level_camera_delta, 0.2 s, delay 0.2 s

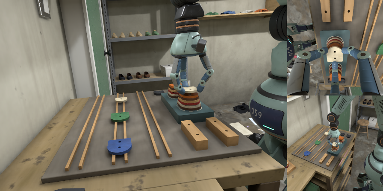R 120 133 512, 1 100 -2, -91 2 41, 41, tips 0 -29 146, 24 14 146, -25 14 146. Base. Camera 229, -2 28 96, 100 7 0

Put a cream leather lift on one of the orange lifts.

R500510500500500500485t500516494i482488492m518490492 B500500500
